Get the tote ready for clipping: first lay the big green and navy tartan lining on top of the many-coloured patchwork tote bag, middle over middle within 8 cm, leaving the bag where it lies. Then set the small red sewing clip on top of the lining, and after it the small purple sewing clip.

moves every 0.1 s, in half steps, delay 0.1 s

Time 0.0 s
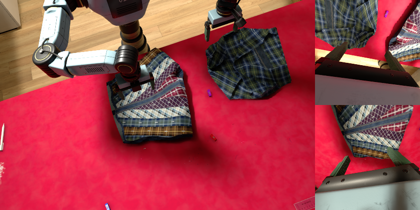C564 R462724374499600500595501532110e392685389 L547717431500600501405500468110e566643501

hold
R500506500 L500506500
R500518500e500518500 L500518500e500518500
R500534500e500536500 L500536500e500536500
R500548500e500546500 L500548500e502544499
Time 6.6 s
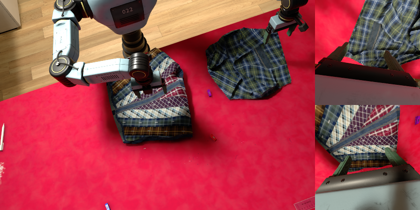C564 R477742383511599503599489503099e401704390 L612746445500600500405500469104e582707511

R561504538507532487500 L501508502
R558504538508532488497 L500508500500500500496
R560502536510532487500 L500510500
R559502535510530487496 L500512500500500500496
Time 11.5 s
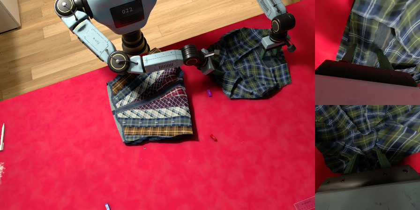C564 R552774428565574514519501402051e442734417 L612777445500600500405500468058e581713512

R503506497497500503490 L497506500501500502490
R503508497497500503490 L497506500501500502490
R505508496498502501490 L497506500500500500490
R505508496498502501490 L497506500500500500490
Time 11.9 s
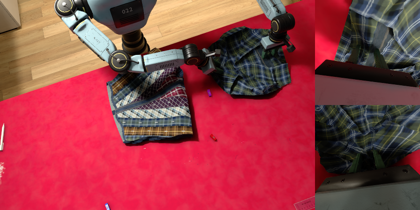C564 R552774428565575513519500402032e443733417 L611777445500600500405500468039e581713512

R505508496498500501490 L496506498501500502490
R503508497498500501490e503488497 L497506500501500502490
R502508496500500503490 L499506498500500500490
R501508494500502503492 L500506500500500500490
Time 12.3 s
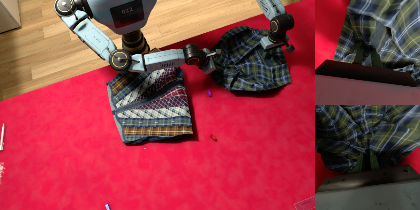C564 R553774429565575513520500402014e443731417 L611777444500600500405500468020e581713512

R502508496498502501493 L500506500500500500490
L501506502500500500493
R499508496 L501506502501500502495
hold
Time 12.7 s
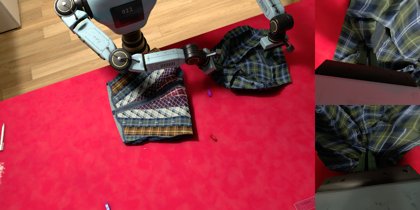C564 R553774429565575513519500402006e443732417 L611777444500600499405500468006e581713512

hold
R499494496 L501492502502500499500
R499476496500500503500 L501474502502500499490
R499446498 L503444500
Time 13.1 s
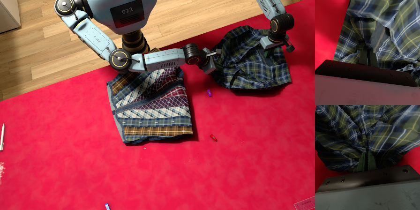C564 R553772428565575513519500402005e443730417 L611774444500600500405500468002e581712513

R498420501500500500495 L501420502
R498406501 L501406502
R497402500 L500400503
R493400498 L496398501
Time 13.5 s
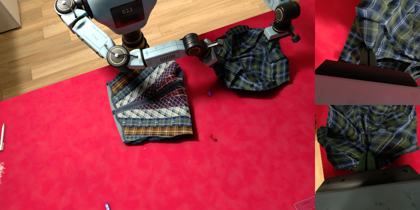C564 R553752428565575513519500402004e444720414 L610755444500600500405500468002e581709513

R486400496 L489398496e503478485
R477404490 L480402491
R469408487 L471406490
R466420486 L467418488
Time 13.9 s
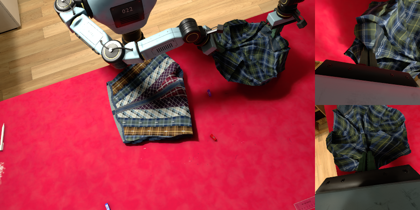C564 R548731426565575512519500402004e442709410 L606734442499600500405499468002e582705508

R465432485 L467430488
R470448488 L471444490
R477462490 L479460493e496458501
R486478496 L488478497e497470503
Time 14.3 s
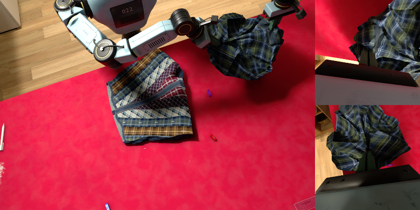C564 R543720424565575513519500402004e438704407 L600722440500600500405500468002e581700505

L497490500
R499498498
hold
hold
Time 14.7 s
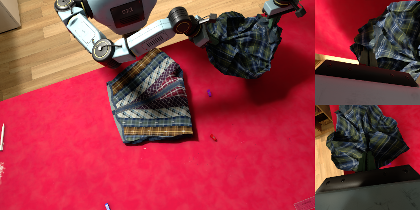C564 R541718423565575512519500402004e437702406 L599720440499600500405499468002e581696505

hold
R500502500
hold
hold
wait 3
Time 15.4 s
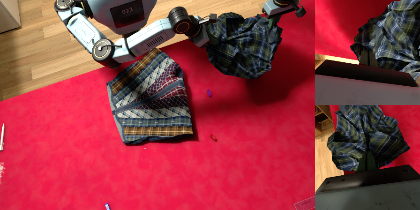C564 R541718423565575512519500402004e437702406 L599720440499600500405499468002e581696505

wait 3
R486496496 L488494494
R468488489 L470488488e497486497
R443478477 L445478480e497478490
R422472470 L423468472e495474481
